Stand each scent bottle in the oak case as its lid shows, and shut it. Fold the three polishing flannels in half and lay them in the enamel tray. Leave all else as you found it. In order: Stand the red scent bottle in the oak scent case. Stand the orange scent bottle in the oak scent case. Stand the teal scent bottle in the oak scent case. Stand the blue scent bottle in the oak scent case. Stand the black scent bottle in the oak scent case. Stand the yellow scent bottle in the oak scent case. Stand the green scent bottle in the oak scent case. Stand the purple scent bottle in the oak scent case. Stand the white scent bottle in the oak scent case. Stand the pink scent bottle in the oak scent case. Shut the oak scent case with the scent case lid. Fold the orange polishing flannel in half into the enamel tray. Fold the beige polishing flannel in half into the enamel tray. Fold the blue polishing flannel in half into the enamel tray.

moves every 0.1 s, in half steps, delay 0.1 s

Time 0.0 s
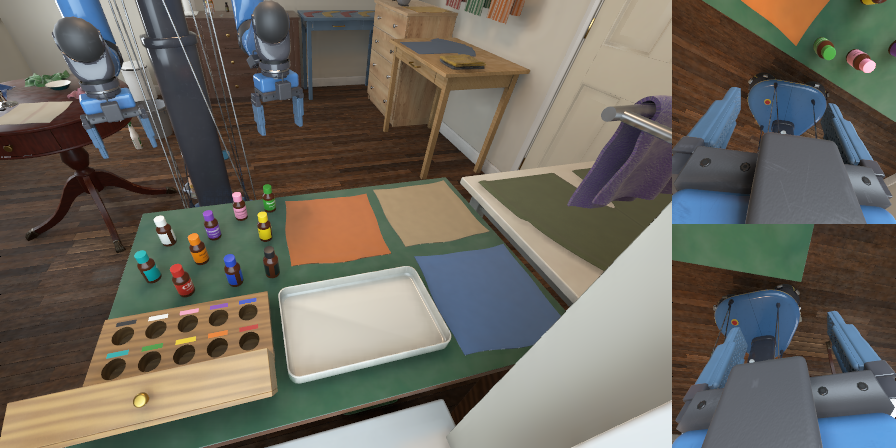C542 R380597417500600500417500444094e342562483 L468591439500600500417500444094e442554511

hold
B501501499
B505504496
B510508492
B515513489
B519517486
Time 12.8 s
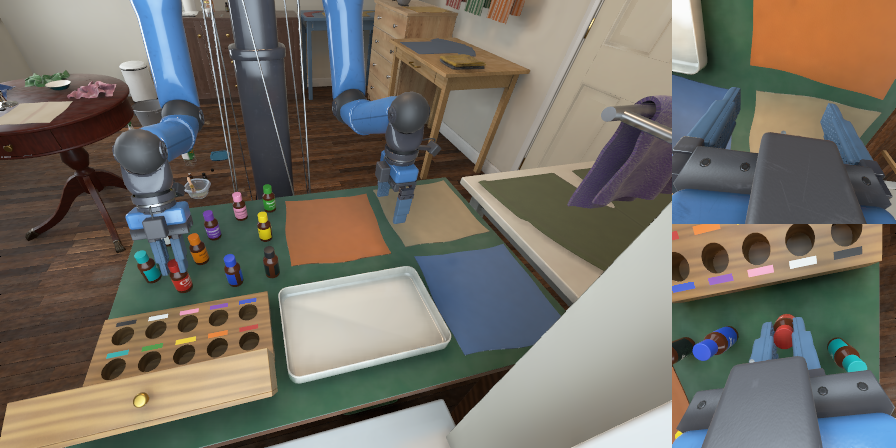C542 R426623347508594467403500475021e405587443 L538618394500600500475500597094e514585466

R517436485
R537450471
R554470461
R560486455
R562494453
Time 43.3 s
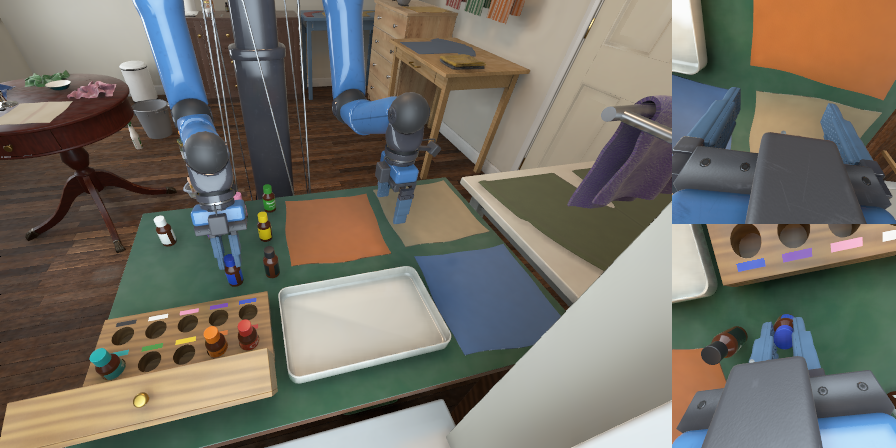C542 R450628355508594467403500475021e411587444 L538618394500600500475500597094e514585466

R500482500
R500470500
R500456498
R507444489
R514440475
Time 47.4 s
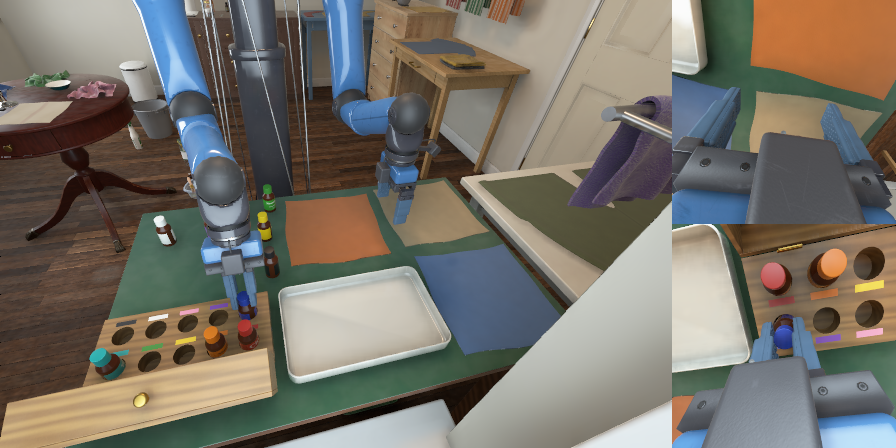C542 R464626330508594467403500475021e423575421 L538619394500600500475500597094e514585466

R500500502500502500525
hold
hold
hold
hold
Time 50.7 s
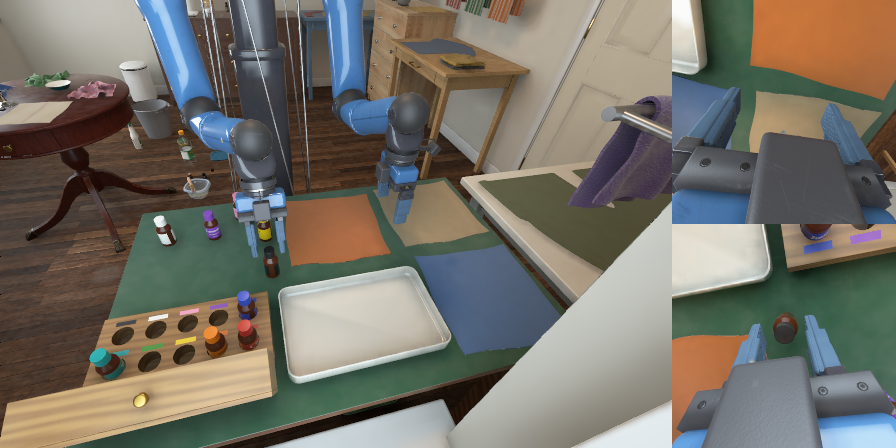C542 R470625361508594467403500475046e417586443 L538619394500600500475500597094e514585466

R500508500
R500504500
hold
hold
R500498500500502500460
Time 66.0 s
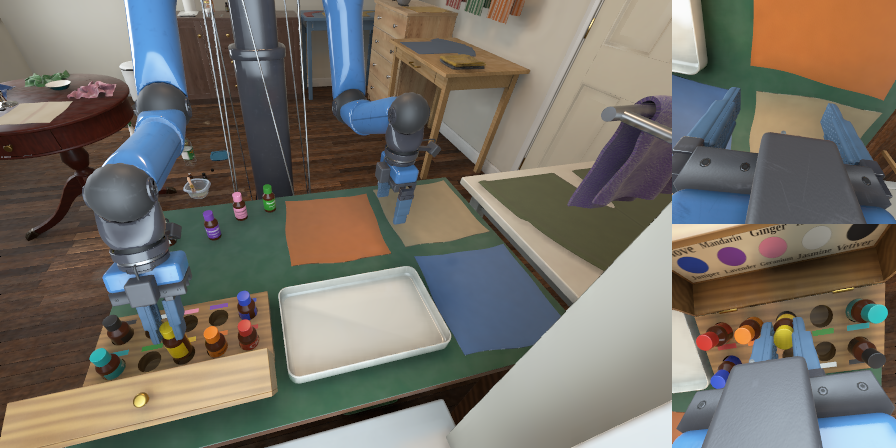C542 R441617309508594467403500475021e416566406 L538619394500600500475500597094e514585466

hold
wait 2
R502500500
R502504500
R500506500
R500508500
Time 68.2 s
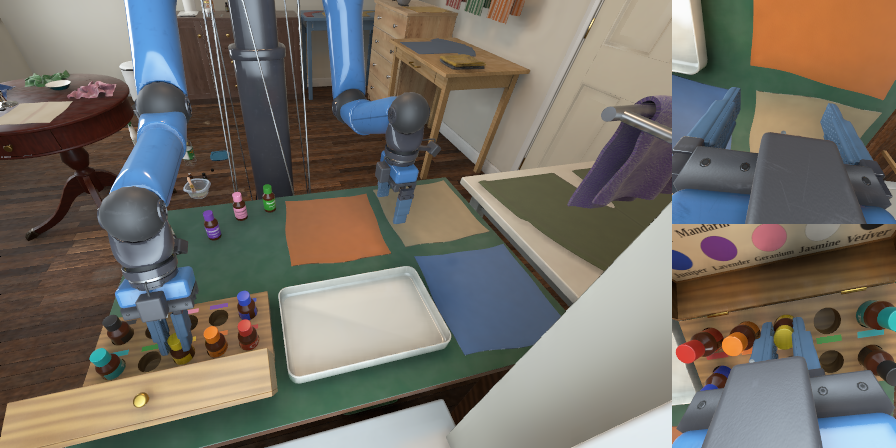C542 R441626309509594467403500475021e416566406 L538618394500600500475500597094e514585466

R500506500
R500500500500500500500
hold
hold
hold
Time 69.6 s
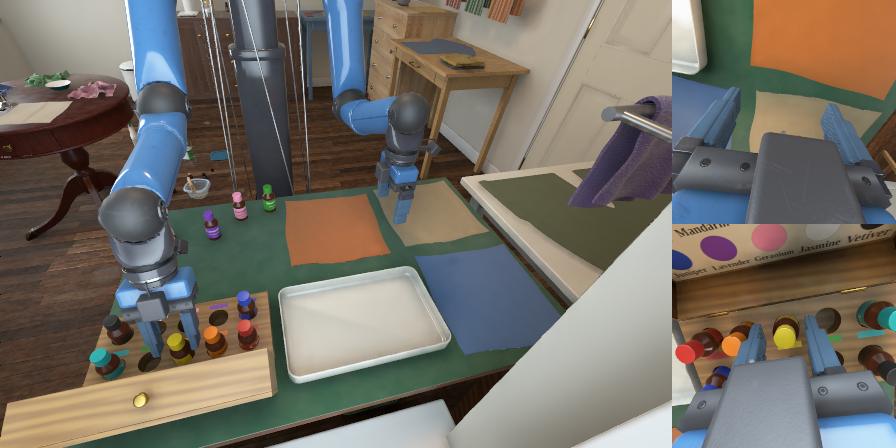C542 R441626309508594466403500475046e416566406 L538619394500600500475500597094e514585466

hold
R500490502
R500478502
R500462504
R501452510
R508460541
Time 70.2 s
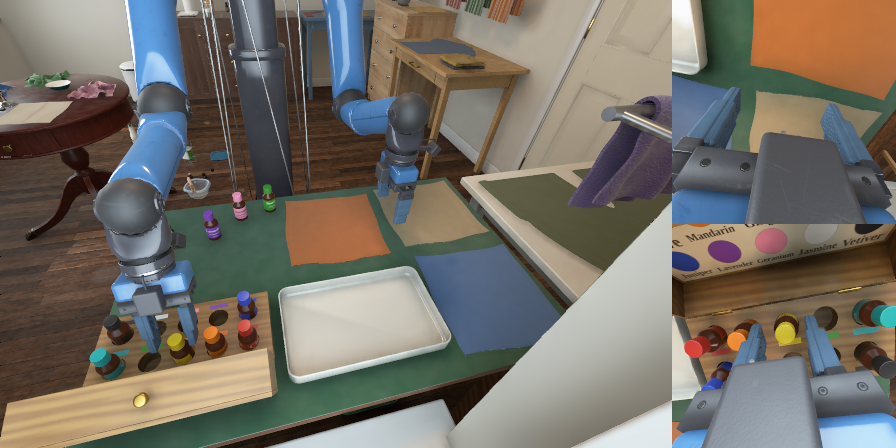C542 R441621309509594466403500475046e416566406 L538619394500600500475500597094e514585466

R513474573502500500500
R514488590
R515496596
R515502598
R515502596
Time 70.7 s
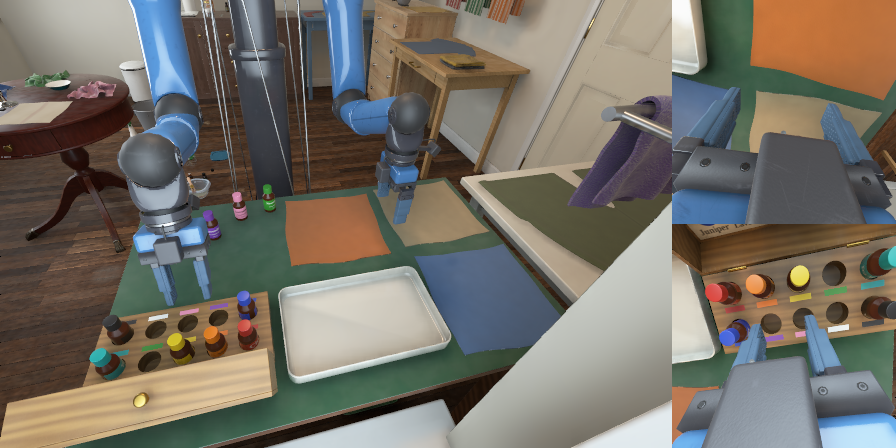C542 R444615325509594467403500475046e415577422 L538619394500600500475500597094e514585466

R515502596
R515502596
R515502596
R515502598
R516502596
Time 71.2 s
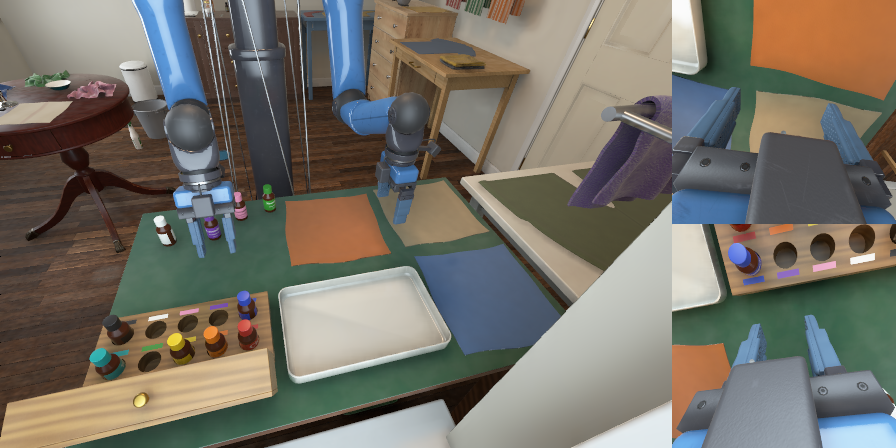C542 R448615354508594466403500475046e411586442 L538619394500600500475500597094e514585466

R516502596
R516500596
R516502596
R518502594
R517502596
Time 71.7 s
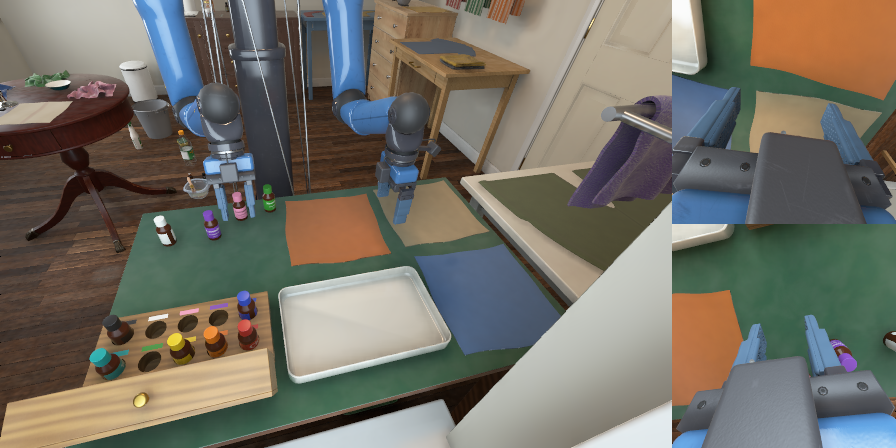C542 R452615381508594466403500475046e404590460 L538619394500600500475500597094e514585466

R516500596
R516500596
R516502594
R516504592
R513514575
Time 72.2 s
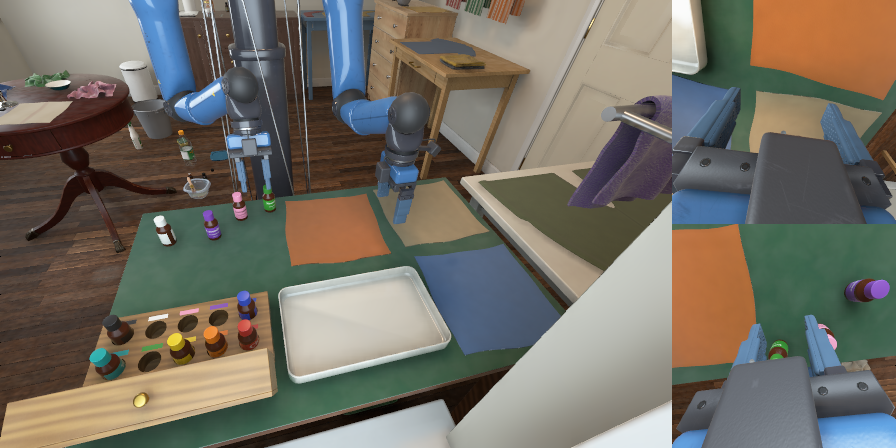C542 R456615404508594466403500475046e393589471 L538618394500600500475500597094e514585466

R507524553
R505526529
R503522510502500500500
R502514502
R500504502
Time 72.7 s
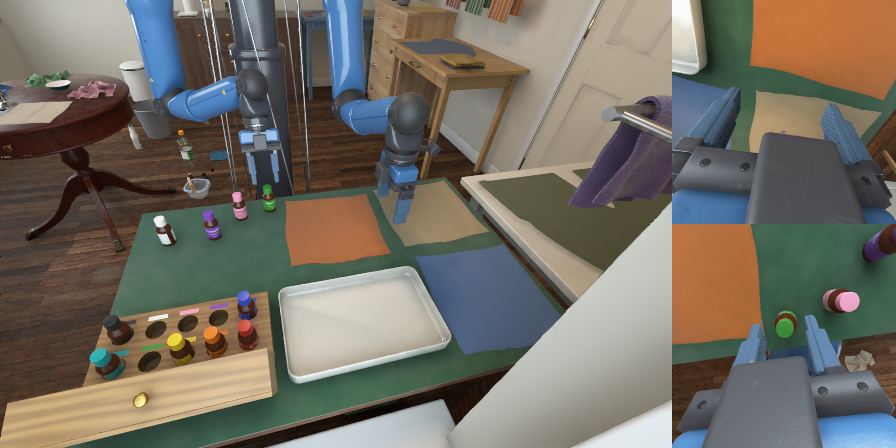C542 R459619419508594467403500475046e386588473 L538618394500600500475500597094e514585466

hold
hold
R500516498
R500530496
R502530496
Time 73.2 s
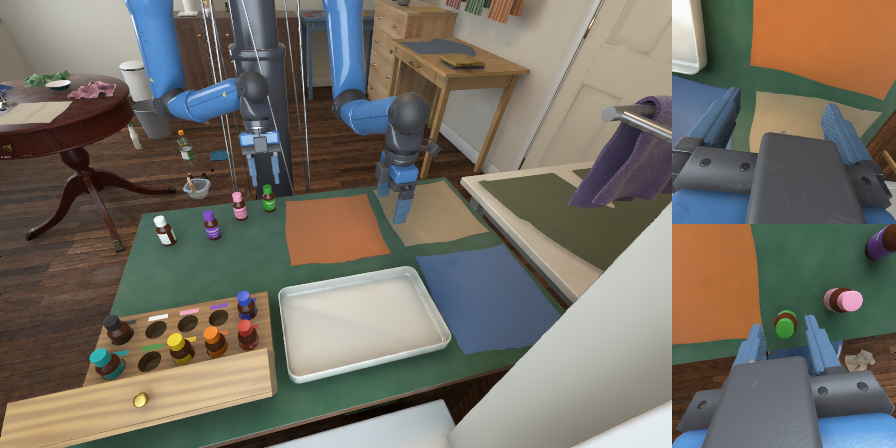C542 R459622419508594467403500475046e385588473 L538618394500600500475500597094e514585466

R502522498
R500514500
R500508500
R500506500
R500502500
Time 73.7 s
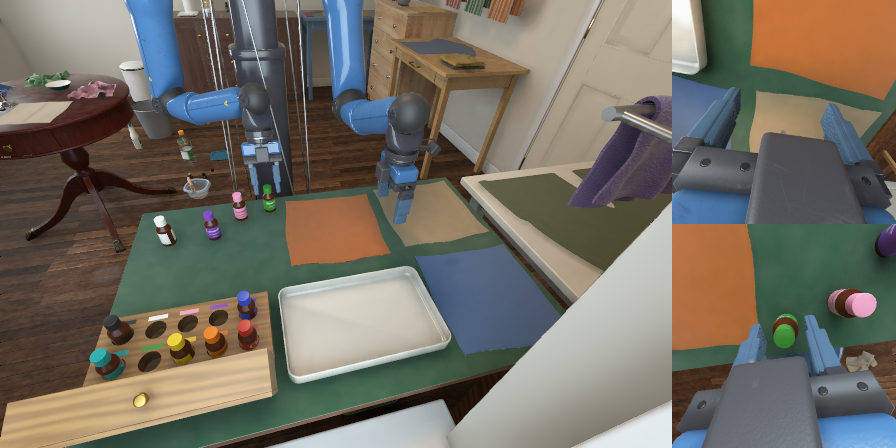C542 R459628419508594467403500475046e384588474 L538619394500600500475500597094e514585466

hold
R500498500500498500460
R500500500500498500460
R500500500500500500460
hold
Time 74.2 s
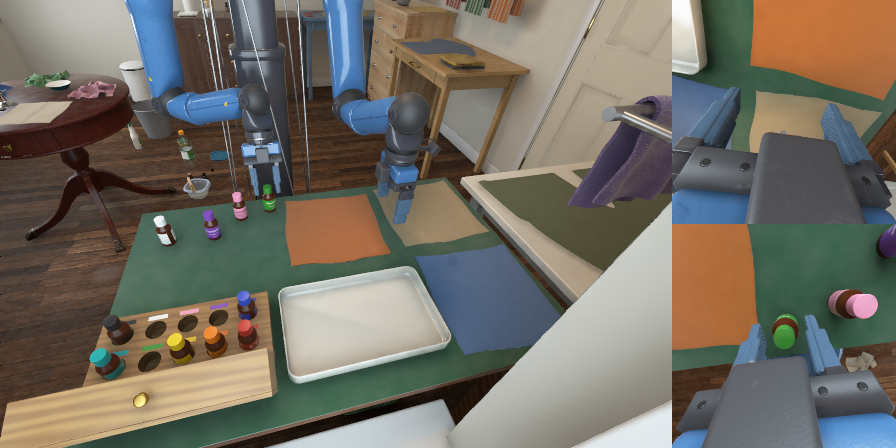C542 R459628419508594467403500475046e384588474 L538619394500600500475500597094e514585466

R500498500498500500469
hold
R500500500500500500500
hold
hold
hold
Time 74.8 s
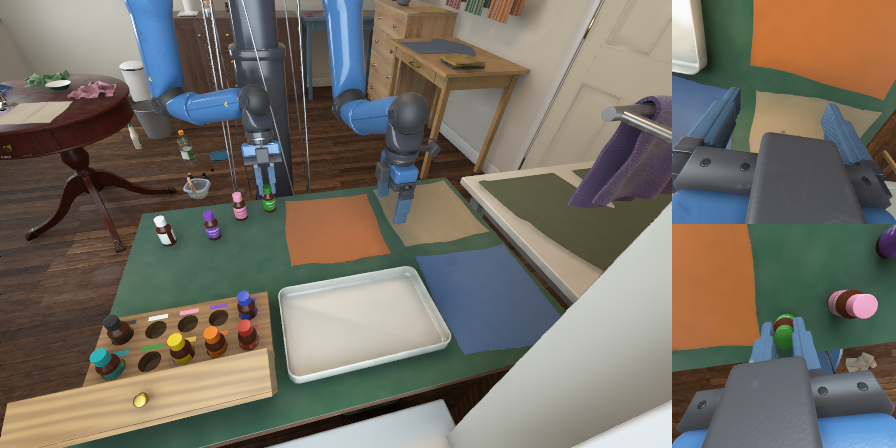C542 R459628419508594467403500475021e384588474 L538618394500600500475500597094e514585466

hold
R500490500
R500480500
R500466500
R500452498
R493440483
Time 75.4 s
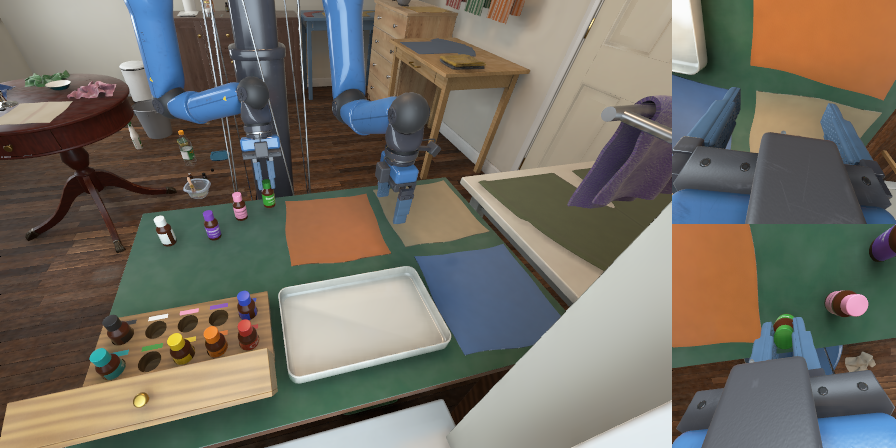C542 R459622419508594467403500475021e385588473 L538619394500600500475500597094e514585466

R487438465
R481458444
R474482427
R471496417
R471498417
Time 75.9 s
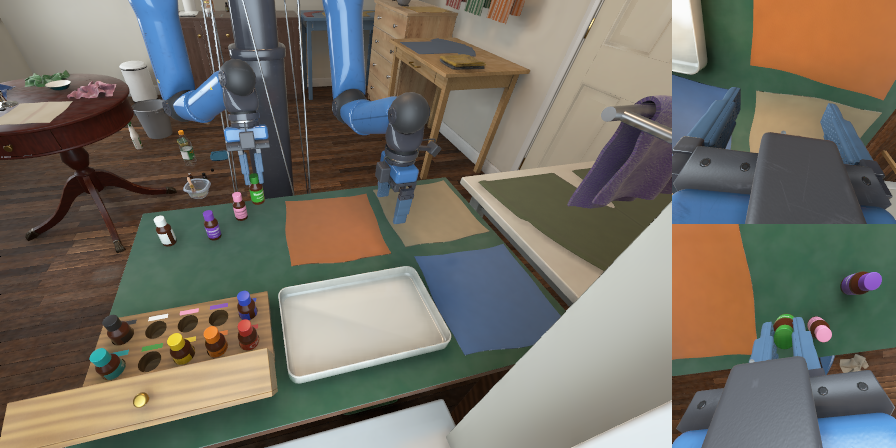C542 R454612405509594467403500475021e393589472 L538619394500600500475500597094e514585466

R471500419
R473500419
R473500417
R471498417
R471498417
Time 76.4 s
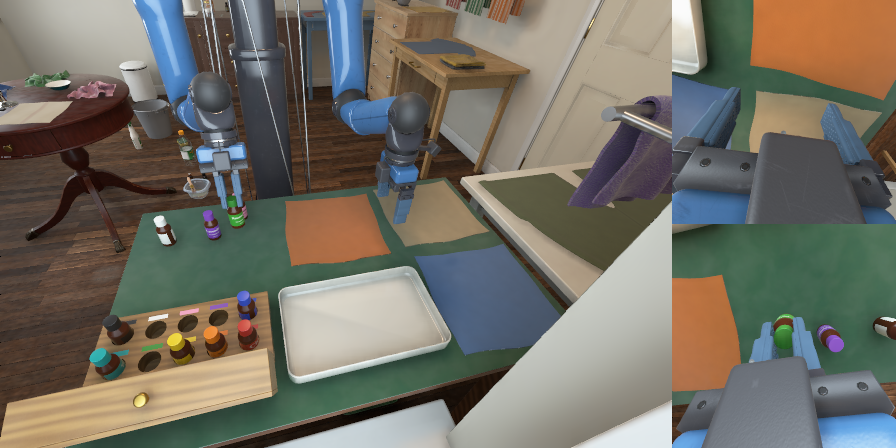C542 R446612382509594467403500475021e402590464 L538618394500600500475500597094e514585466

R473500419
R473500419
R471498419
R471498419
R471498419
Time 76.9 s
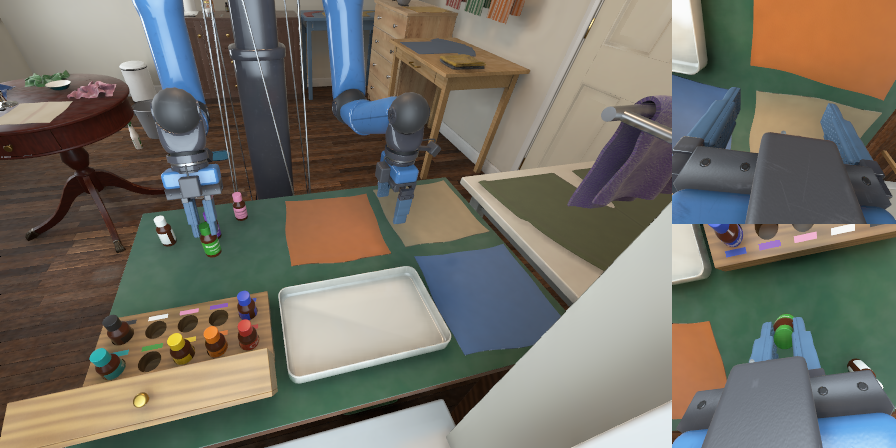C542 R439612359508594467403500475021e407588449 L538619394500600500475500597094e514585466

R473498419
R473498417
R473498419
R473498419
R477498418
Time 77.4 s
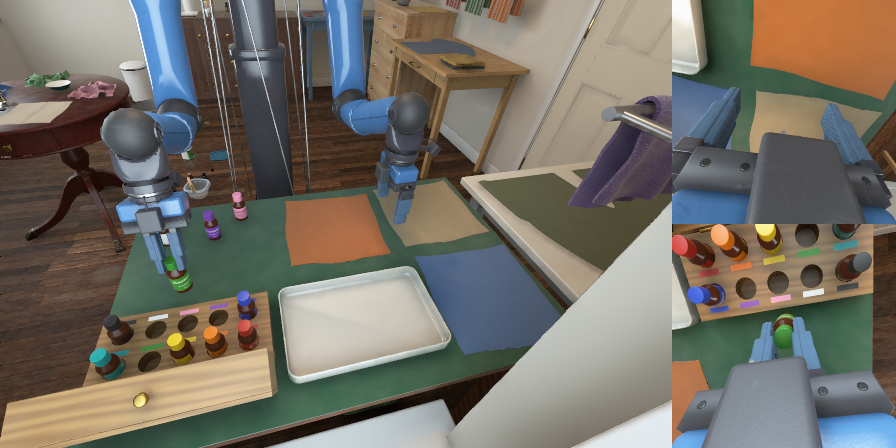C542 R431612336508594467403500475021e409583431 L538619394500600500475500597094e514585466

R483498416
R490498415498502500500
R493498417
R496502427
R499510442
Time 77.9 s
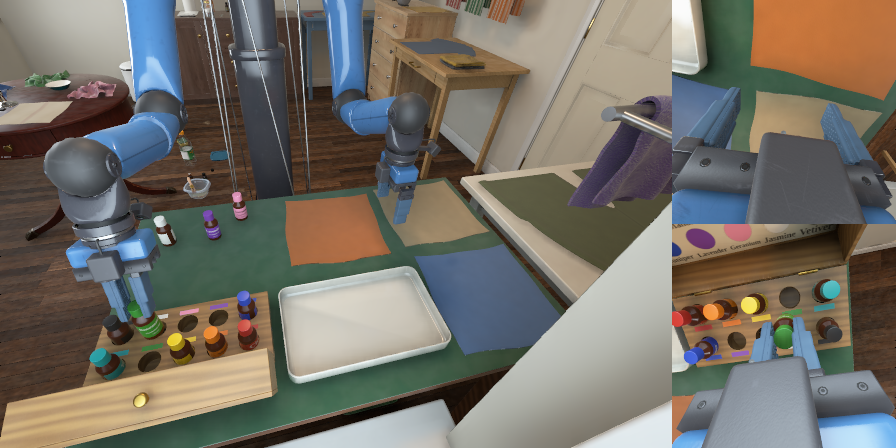C542 R427612313508594467403500475021e409572412 L538619394500600500475500597094e514585466

R501518462
R502524480
R503522494
R502514500
R502508502
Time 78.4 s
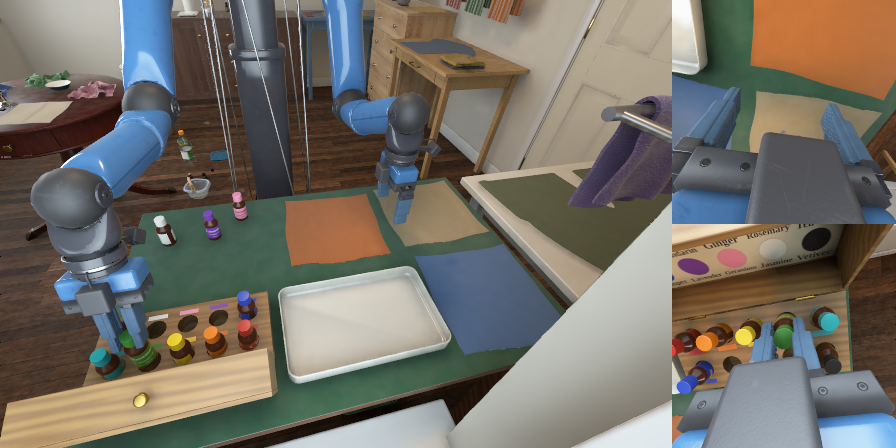C542 R427617305508594467403500475021e410565404 L538619394500600500475500597094e514585466

hold
R500498500
R500498500
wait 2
R500500500
R498504500502500500500
R498506500
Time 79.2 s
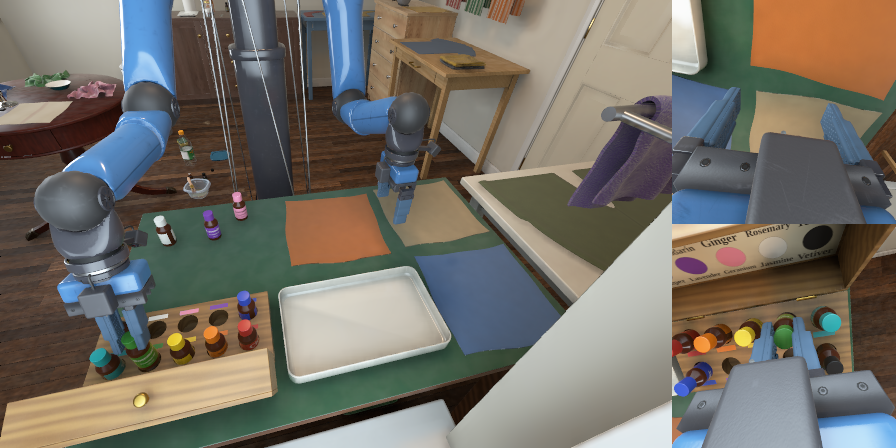C542 R427618305508594467403500475021e410565404 L538619394500600500475500597094e514585466

R500508500
R500508500
R500508500
R500510502
R500510502
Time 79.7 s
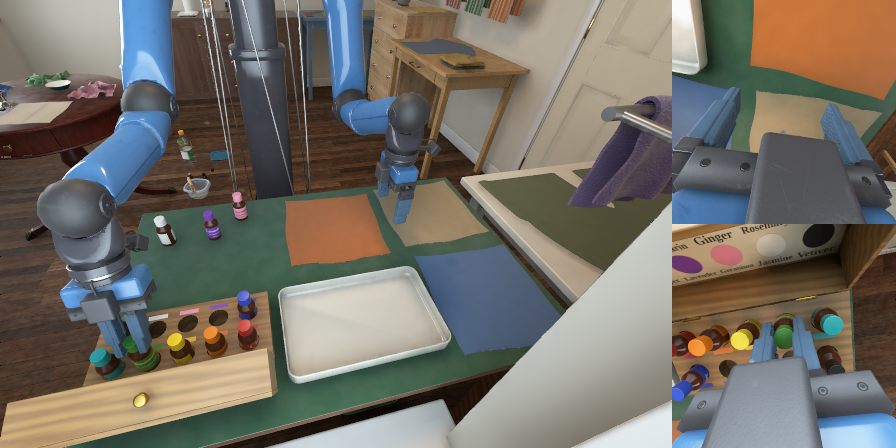C542 R427621305508594467403500475021e410565403 L538619394500600500475500597094e514585466

R500508502
R500508500
R500510500
R500508500
R500508500
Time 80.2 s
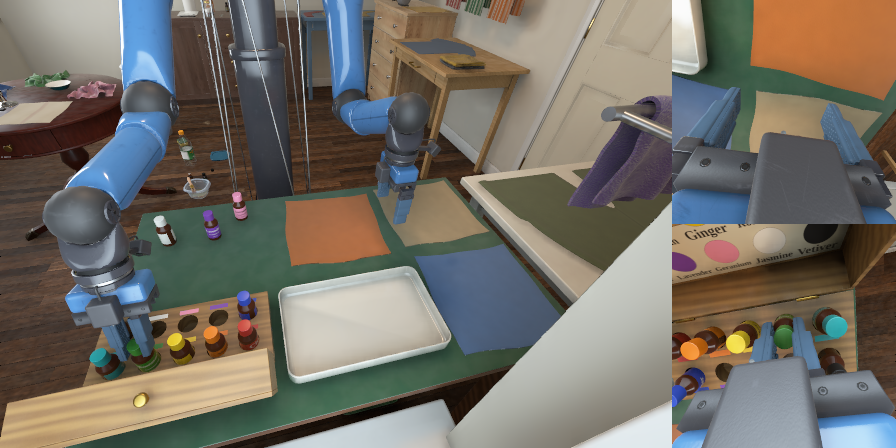C542 R427624305508594467403500475021e410565403 L538619394500600500475500597094e514585466

R500508500
R500508502
R500510502
hold
R500506500
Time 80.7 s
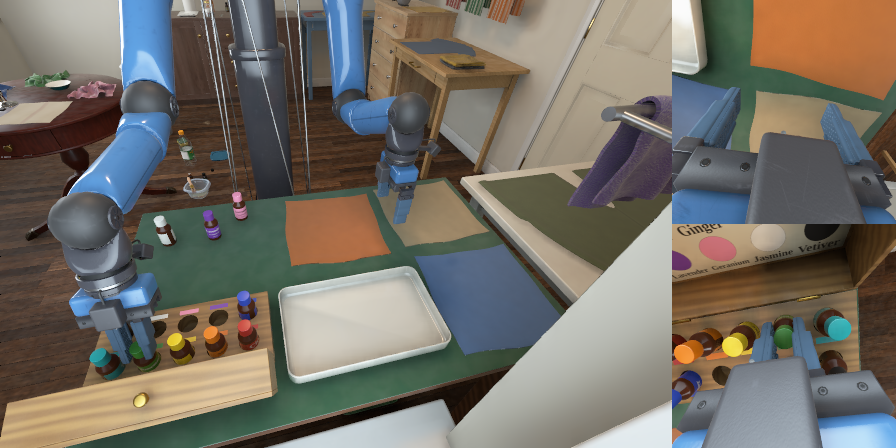C542 R427626305508594467403500475021e410565403 L538618394500600500475500597094e514585466

hold
hold
R500500498
hold
hold
hold
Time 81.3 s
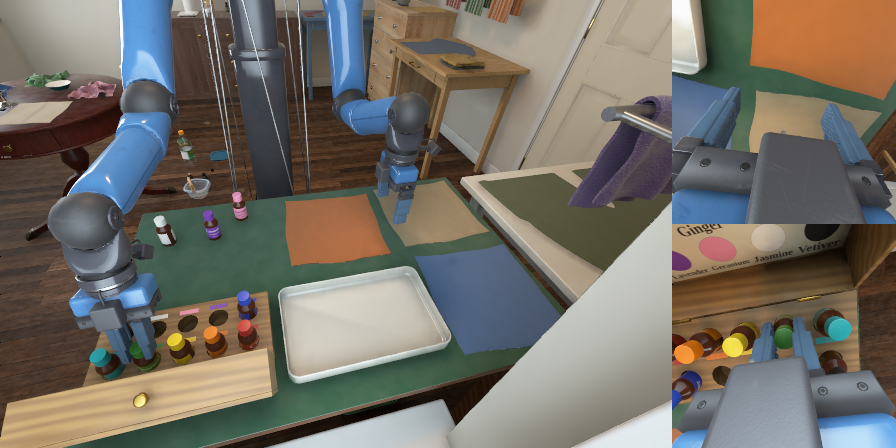C542 R427626305508594468403500475021e410564403 L538619394500600500475500597094e514585466

R500498500
hold
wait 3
R500500500500500500525
hold
L500500500
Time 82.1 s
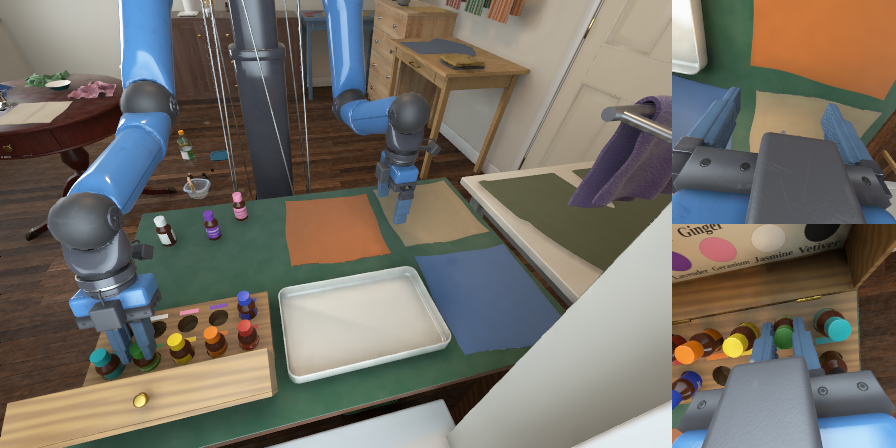C542 R427626305508594467403500475021e410564403 L538618394500600500475500597094e514585466

hold
hold
hold
R500498502
hold
hold
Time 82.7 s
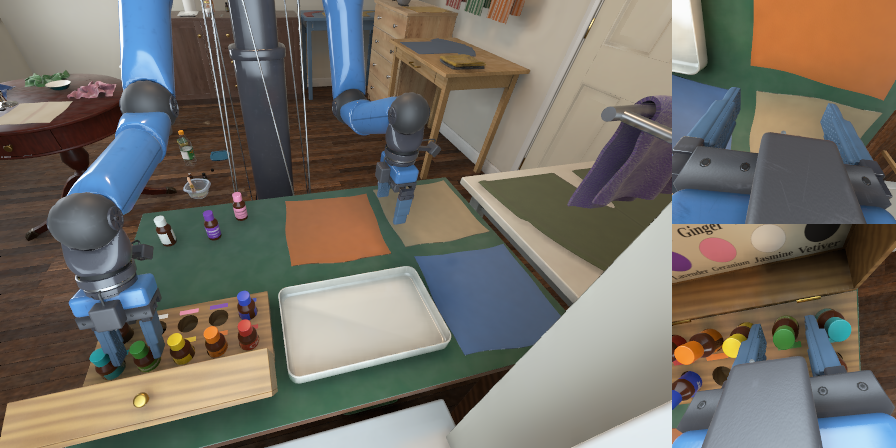C542 R427626305508594467403500475046e410564403 L538619394500600500475500597094e514585466

R500500500
hold
R500496500
R500488502
R500474504
R499456508
R499454530
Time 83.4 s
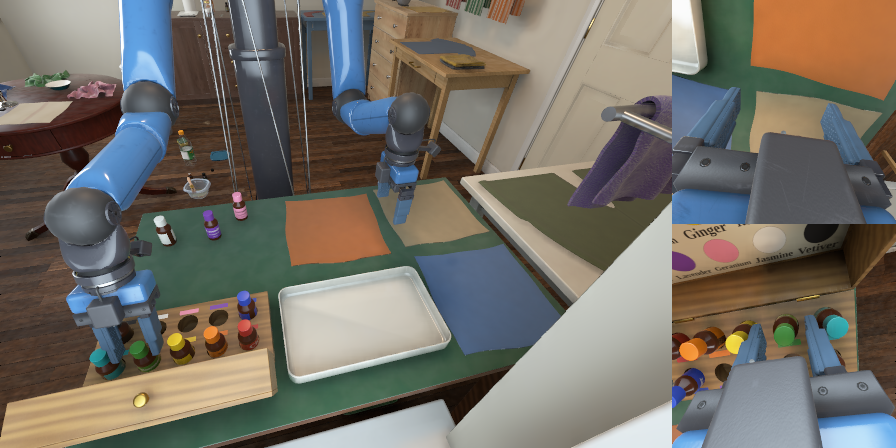C542 R427624305508594467403500475046e410565404 L538619394500600500475500597094e514585466

R500470566
R502486593
R503494603
R501500604
R501502602500500500500
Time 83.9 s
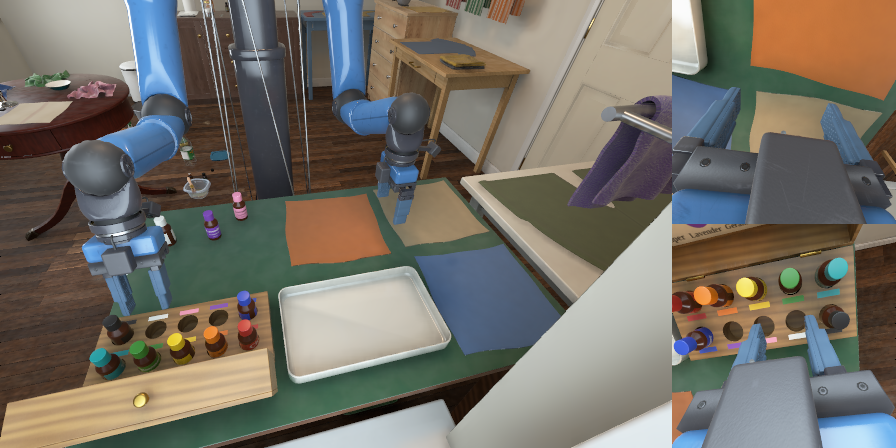C542 R427616324508594467403500475046e409577420 L538619394500600500475500597094e514585466

R501502600
R501502602
R501502602
R501502604
R501502602
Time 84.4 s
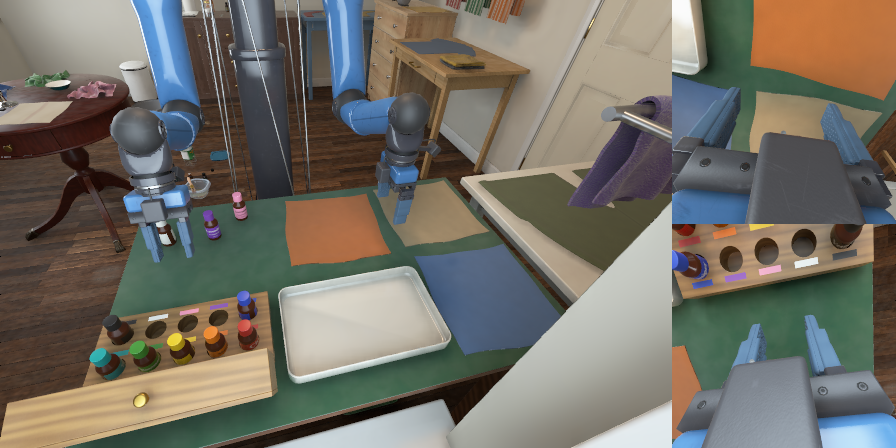C542 R428616352508594467403500475046e405587445 L538619394500600500475500597094e514585466

R501502602
R503502603
R501502602
R500508590
R502518570500498498500
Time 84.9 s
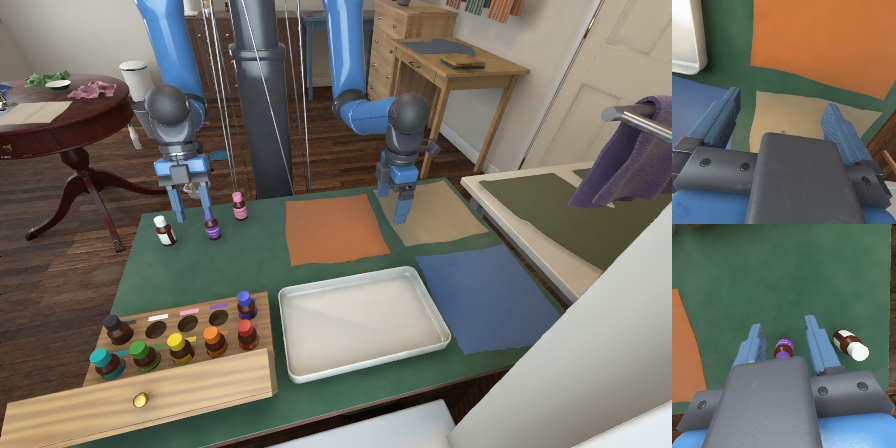C542 R428616377508594467403500475046e399590470 L538619394500600500475500597094e514585466

R502524544
R500526520
R499520506
hold
R500502500
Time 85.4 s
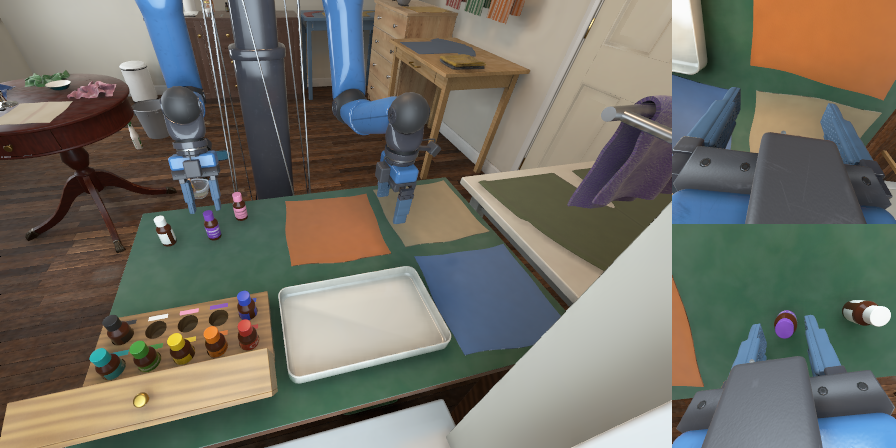C542 R428621391509594467403500475046e394588482 L538619394500600500475500597094e514585466

hold
hold
R500512498
R502524498500502502500
R502526498
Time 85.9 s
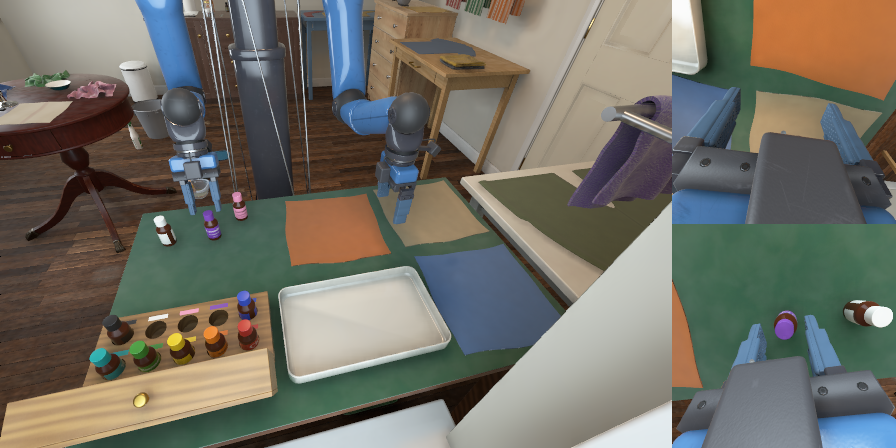C542 R428623390509594467403500475046e394588482 L538619394500600500475500597094e514585466

R500518498
R500512500
R500508500
hold
hold
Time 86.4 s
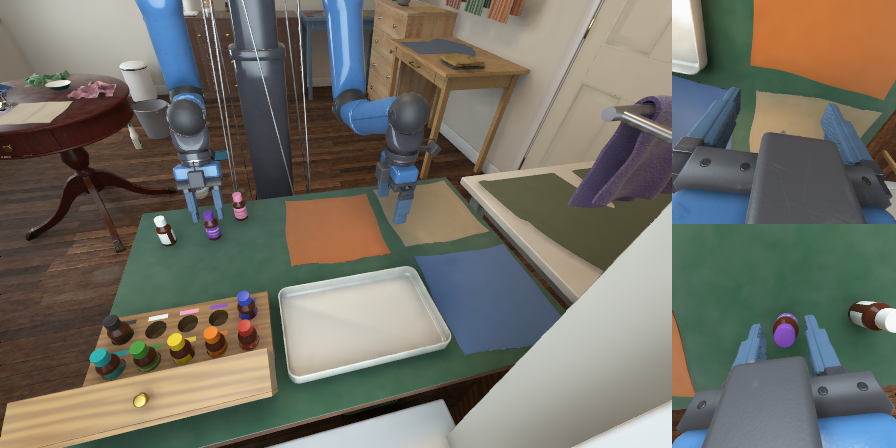C542 R428628390508594467403500476046e394588482 L538619394500600500475500597094e514585466

R500500500500500500460
R500500500500500500460
R500500500500500500460
R500498500500500500460
R500498500500500500472
hold
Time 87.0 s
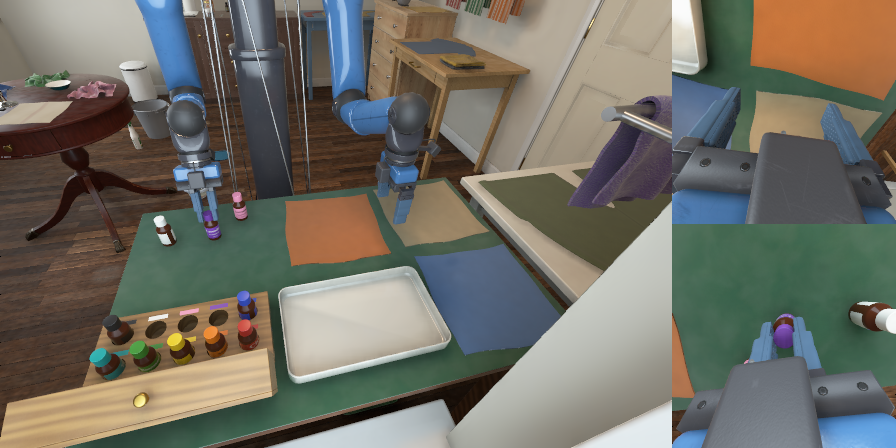C542 R428628390508594467403500476022e394588482 L538619394500600500475500597094e514585466

hold
hold
R500492500
R500480500
R500466500
R502454498
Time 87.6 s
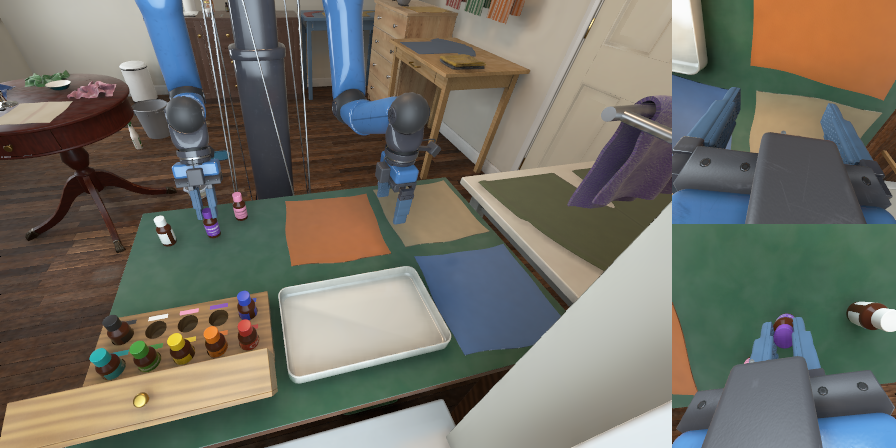C542 R428625390508594467403500476021e394588482 L538619394500600500475500597094e514585466

R505444484
R511442467
R519460445
R524484430
R527496422
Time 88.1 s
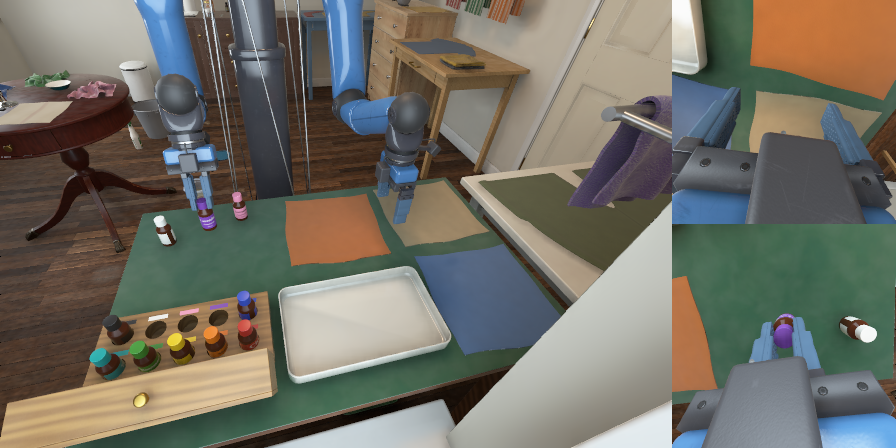C542 R431613381508594467403500476021e398590470 L538618394500600500475500597094e514585466

R527498422
R527498424
R527498424
R527498424
R527498424
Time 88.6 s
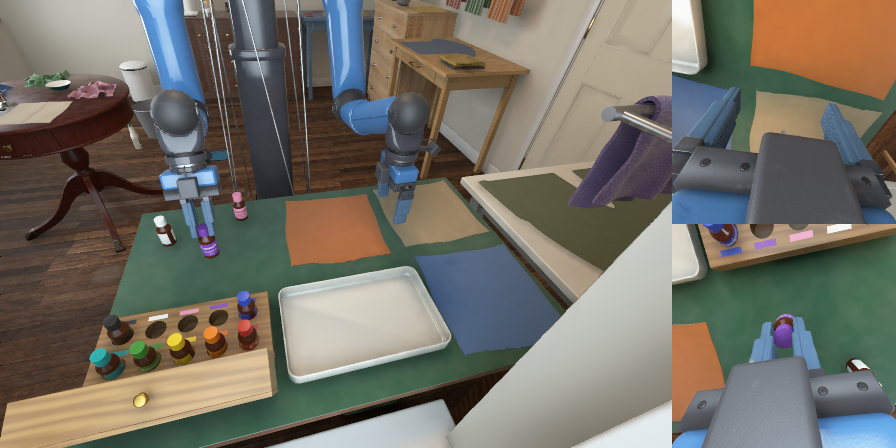C542 R439613359508594467403500476021e407588450 L538619394500600500475500597094e514585466

R525498424
R525498424
R527496422
R527498426
R522502436
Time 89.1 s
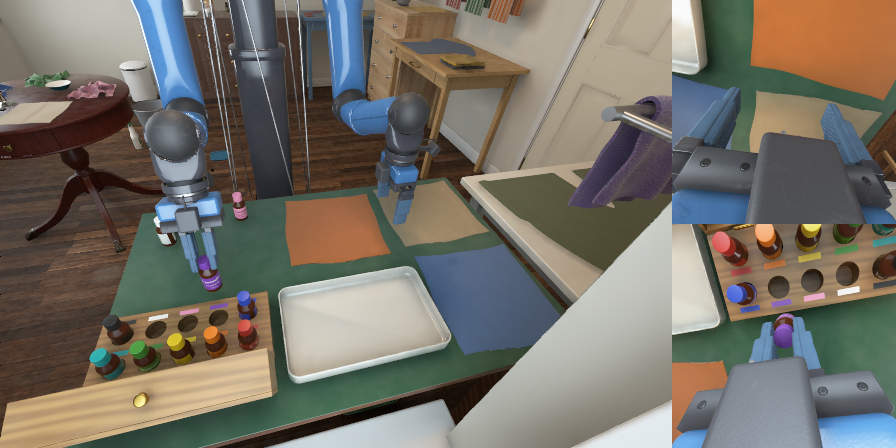C542 R447612338508594467403500476021e414582431 L538619394500600500475500597094e514585466

R517506447
R511514463
R508522479
R503520492
R500514498
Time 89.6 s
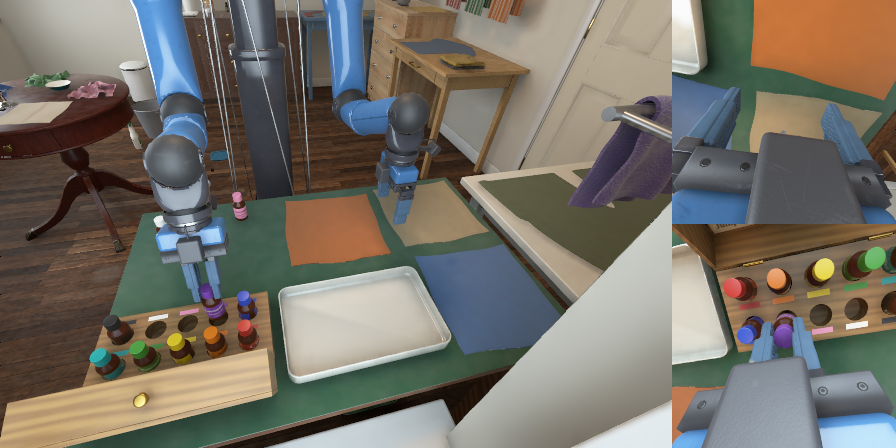C542 R450617327508594467403500476021e418576420 L538619394500600500475500597094e514585466

hold
hold
R500498502
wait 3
R500500500
R500504500500498500500
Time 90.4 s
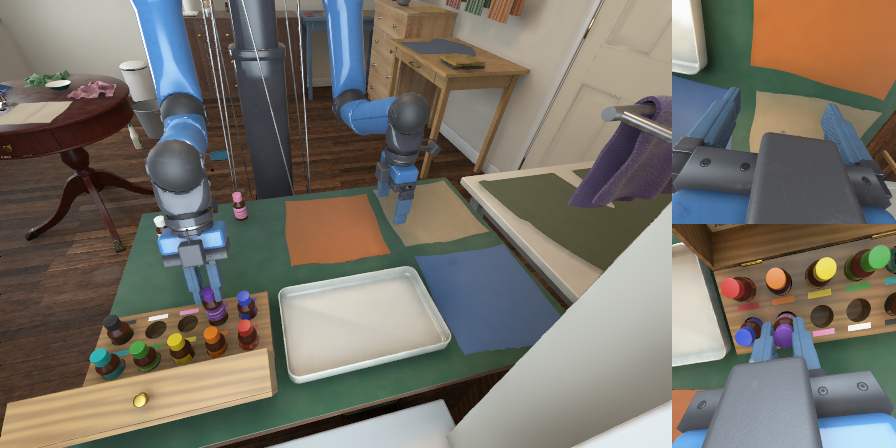C542 R450618327508594467403500476021e418576420 L538619394500600500475500597094e514585466

R500506500
R500508500
R500508500
R500508500
R500510500
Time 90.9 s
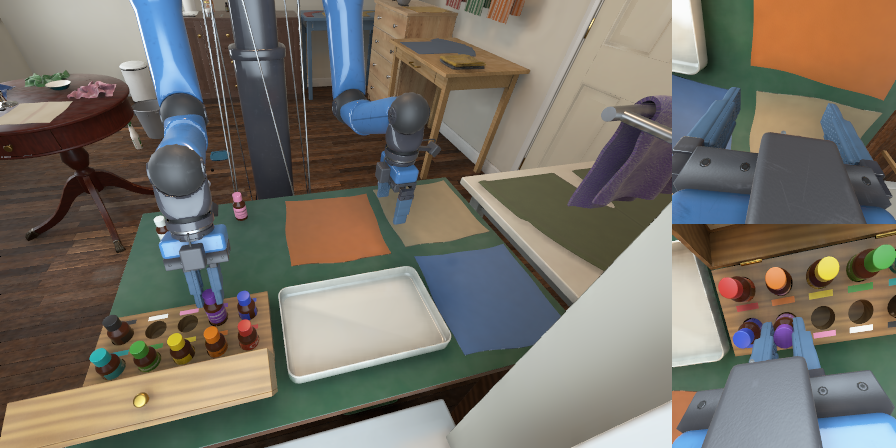C542 R450620327508594467403500475021e417576420 L538619394500600500475500597094e514585466

R500510500
R500508502
R500508502
R500510500
R500508500
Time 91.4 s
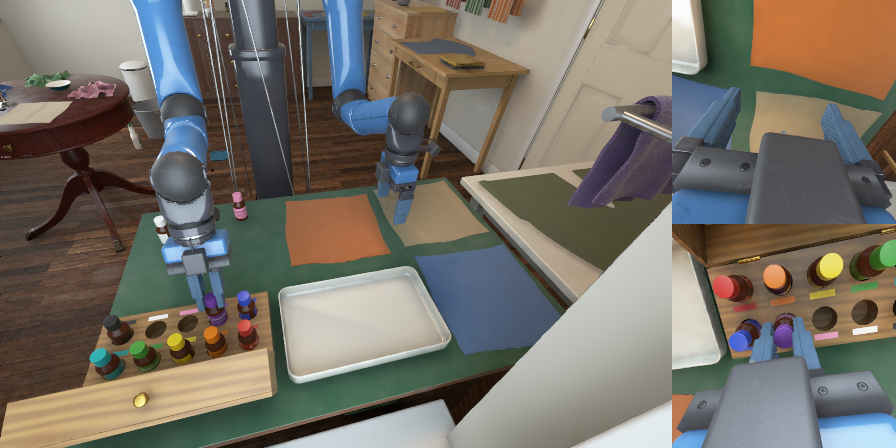C542 R450623327508594467403500475021e417576421 L538619394500600500475500597094e514585466

R500508500
R500510500
R500510500
R500508502
R500506502
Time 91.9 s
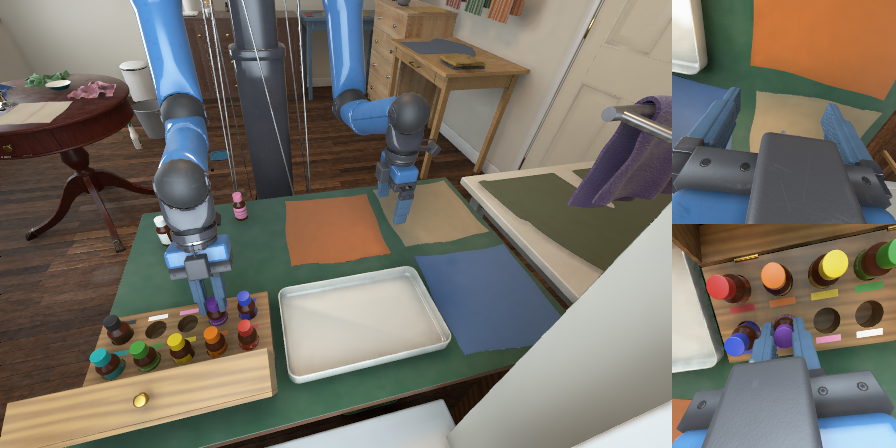C542 R450626327508594467403500475021e417576421 L538619394500600500475500597094e514585466

hold
hold
hold
R500500500500500500500
hold
hold
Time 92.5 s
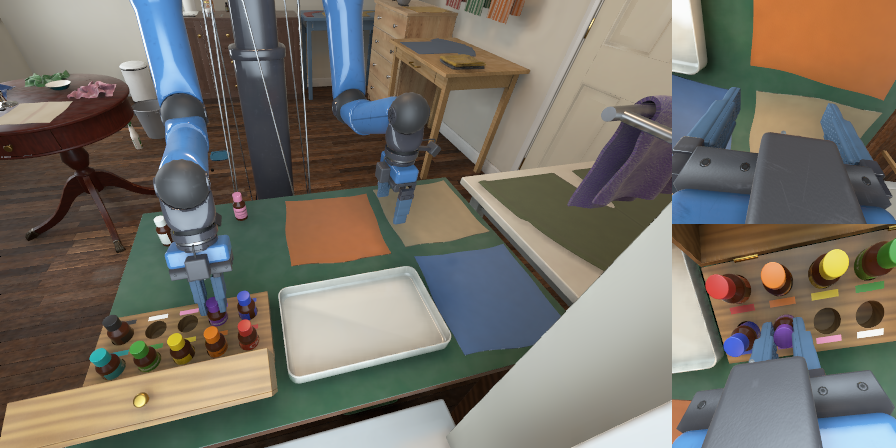C542 R451626327508594466403499475021e417576421 L538619394500600500475500597094e514585466

hold
R500500500500500500525
hold
hold
hold
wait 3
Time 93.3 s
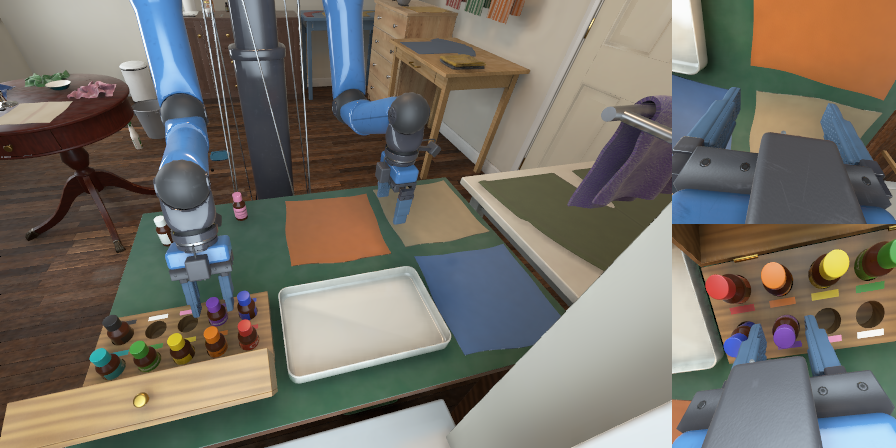C542 R451626327508594466403499475046e417576421 L538619394500600500475500597094e514585466

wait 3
R500492500
R500484502502500500500
R498468504
R493454507
R475458528
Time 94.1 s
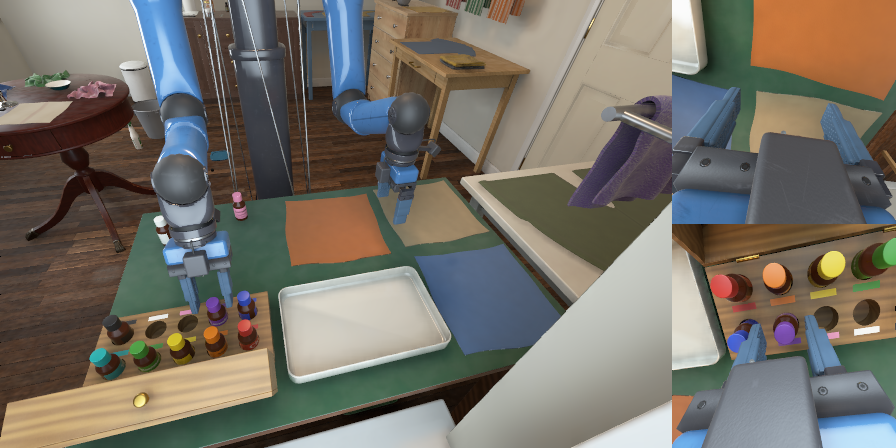C542 R450622327508594467403500475046e417576421 L538619394500600500475500597094e514585466

R455472552
R444488567
R441496571
R441502571
R441502571
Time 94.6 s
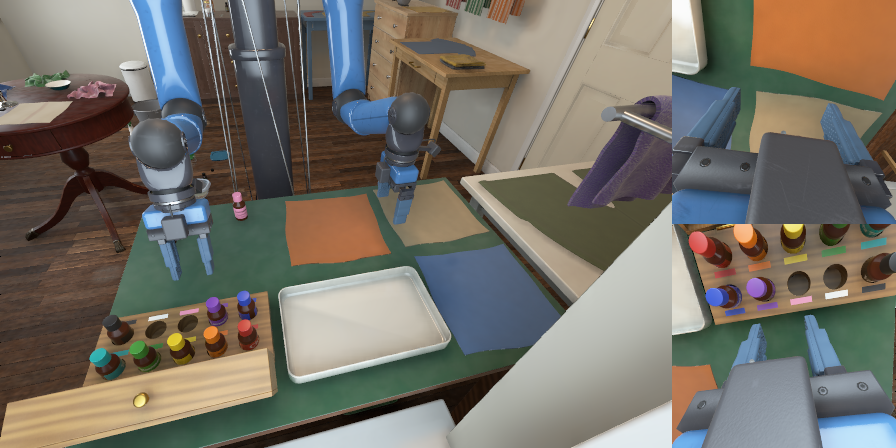C542 R440615338508594467403500475046e411583433 L538619394500600500475500597094e514585466

R439502571
R439502571
R441502573
R441502571
R439500571502502500500
